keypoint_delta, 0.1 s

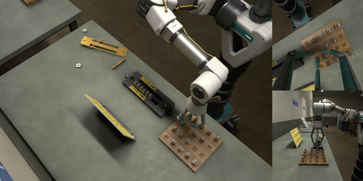R 231 1004 450, 0 100 1, -28 1 -96, 22, tips 0 -17 199, 15 9 200, -15 9 200. Base. Camera 1090, 0 85 52, 100 0 0

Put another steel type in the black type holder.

R530514473499501494502501502t500500500i500500500m500500500 B500500500
